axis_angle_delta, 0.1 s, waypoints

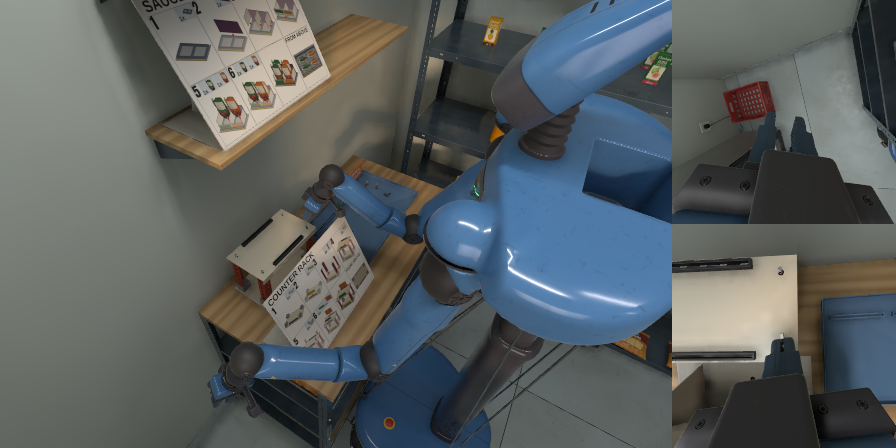R 596 -38 1066, 40 4 -91, 12 -99 1, 3. L 467 542 959, 33 27 -90, -41 -82 -40, 21. Base. Camera 53 691 1984, 35 -59 -73, -85 -53 2

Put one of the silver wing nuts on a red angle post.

right position: 0.0 0.5 -0.8; rotation: 0.48 -0.40 -0.78 0.6; gripper: 0.0
left position: 0.0 -0.1 0.1; rotation: -0.21 0.27 -0.94 0.5
base: 0.0 0.0 0.0
